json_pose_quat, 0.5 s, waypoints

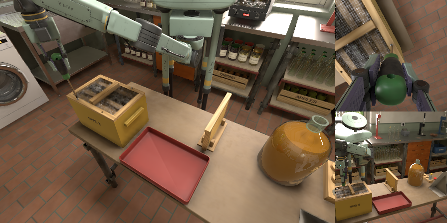R 561 -466 371, 0 1 -100, 58 -81 -1, 31. Base. Camera 1078 -5 686, -70 -9 -71, -12 99 -1
{"arm": {"position": [0.561, -0.466, 0.371], "rotation": [0.006, -0.952, -0.307, -0.003], "gripper": 0.031}, "base": [0.000, 0.000, 0.000]}

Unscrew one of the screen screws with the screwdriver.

{"arm": {"position": [0.561, -0.468, 0.370], "rotation": [0.004, -0.969, 0.245, -0.006], "gripper": 0.015}}
